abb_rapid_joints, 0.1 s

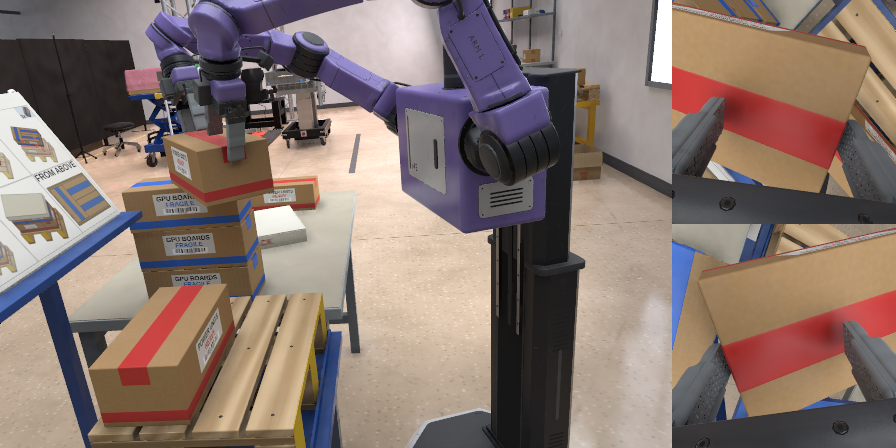R joints 131 24 57 58 8 -118 51, 578 -150 426, -12 33 -94, -27 90 35, 94. L joints 163 -7 19 82 41 -81 55, 525 22 425, 10 -33 -94, -28 90 -35, 94. Torso joints 713. Base. Camera 527 987 565, -18 -93 -32, -97 22 -9
T_ROB_R: MoveAbsJ [130.6,24.3,57.3,58.1,7.7,-117.9,51.2], vmax, fine, tool0;
T_ROB_R: g_MoveTo 94.0;
T_ROB_L: MoveAbsJ [162.9,-6.7,18.7,81.9,41.0,-80.7,55.2], vmax, fine, tool0;
T_ROB_L: g_MoveTo 94.0;
Set_torso [713.2];
Set_base [0.0,0.0,0.0];

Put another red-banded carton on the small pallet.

T_ROB_R: MoveAbsJ [130.6,24.4,58.2,58.6,8.9,-116.8,51.1], vmax, fine, tool0;
T_ROB_L: MoveAbsJ [163.0,-6.2,19.4,81.9,42.0,-78.8,54.5], vmax, fine, tool0;
Set_base [-1.2,0.0,-0.2];
